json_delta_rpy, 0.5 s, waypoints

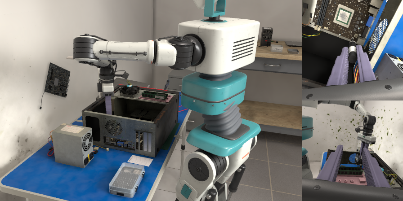R 448 -224 353, -23 97 1, 97 23 0, 42. L 441 242 152, 0 0 -100, -80 60 0, 17. Base. Camera -555 1032 739, 63 -68 -38, -73 -68 1

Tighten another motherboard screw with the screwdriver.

{"right": {"position": {"x": -0.1, "y": 0.1, "z": 0.0}}, "left": {"position": {"x": -0.8, "y": 1.4, "z": -0.1}, "rotation": {"roll": -0.2, "pitch": -0.3, "yaw": -59.8}, "grip": 0.00}, "base": {"forward": -0.1, "left": 0.0, "turn_left": 0.0}}
